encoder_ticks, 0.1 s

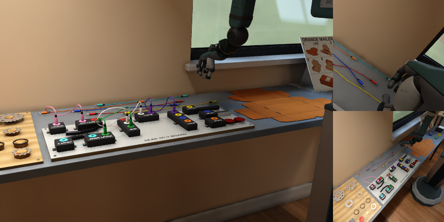R joints 81 69 104 -39 16, 167 -552 136, 19 -15 -97, -7 -99 14, 7, tips 18 31 106, 18 63 108, 7 44 74. Torso joints 897. Base. Camera 931 570 426, -45 -84 -31, -88 47 2
2974,2836,3227,1601,2226,7,18,31,106,18,63,108,7,44,74,897,0,0,2048

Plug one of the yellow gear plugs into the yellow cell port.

3037,2853,3145,1700,2133,7,18,31,106,18,63,108,7,44,74,897,0,0,2048
